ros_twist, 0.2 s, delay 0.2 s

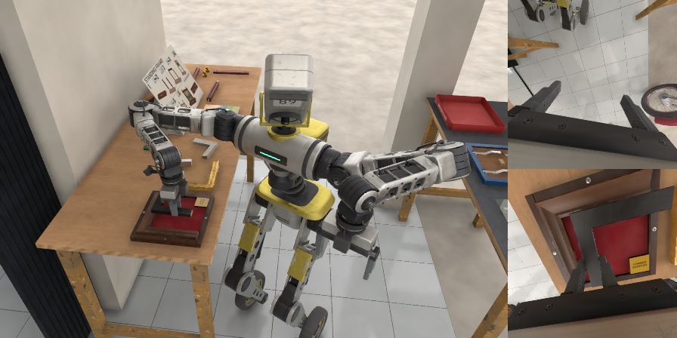R 321 -227 76, 1 -1 -100, -89 -46 0, 25. L 343 354 246, 0 0 -100, 0 100 0, 110. Base. Camera 946 522 970, -65 -45 -61, -58 82 1

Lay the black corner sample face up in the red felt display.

right_twist: {linear: {x: -0.009, y: 0.013, z: -0.056}, angular: {x: 0.00, y: 0.00, z: 0.00}}
right_gripper: {position: 0.019}
left_twist: {linear: {x: 0.000, y: 0.000, z: 0.000}, angular: {x: 0.00, y: 0.00, z: 0.00}}
left_gripper: {position: 0.110}
cmd_vel: {linear: {x: 0.000, y: 0.000}, angular: {z: 0.00}}
